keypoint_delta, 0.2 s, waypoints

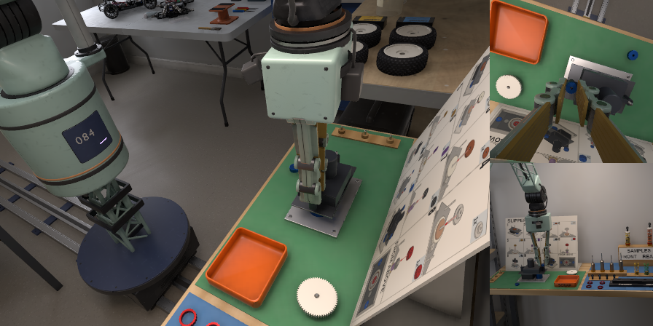R 55 376 367, 0 100 0, 38 0 92, 19. Camera 475, -10 65 76, 99 15 0

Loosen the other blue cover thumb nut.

R500500499514501504486501497
